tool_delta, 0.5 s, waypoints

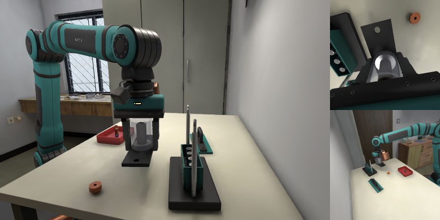R -60 171 387, 0 100 0, -100 0 4, 55. Camera 1090, 0 22 98, 100 2 0

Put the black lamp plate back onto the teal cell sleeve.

R519433381500500500490
